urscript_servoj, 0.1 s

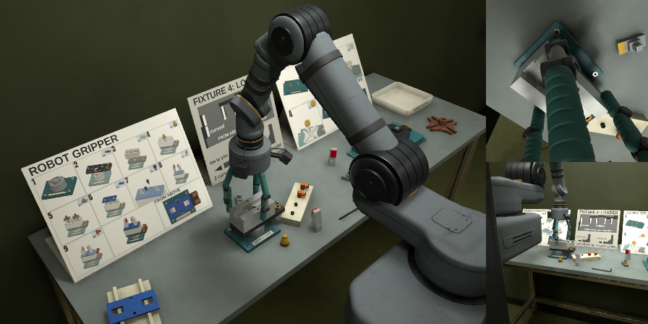R joints 1 -3 43 113 -7 28 -95, 568 12 91, 1 0 -100, 100 0 1, 90. Torso joints 871. Base. Camera -95 592 884, 61 -52 -59, -65 -76 -1
servoj([0.0132, -0.0521, 0.7518, 1.9664, -0.1197, 0.4830, -1.6592])
rq_move(75)
set_torso([0.871])
set_base([0.000, 0.000, 0.0000])

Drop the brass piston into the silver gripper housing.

servoj([0.0170, -0.0548, 0.7107, 1.9734, -0.1299, 0.5222, -1.6708])
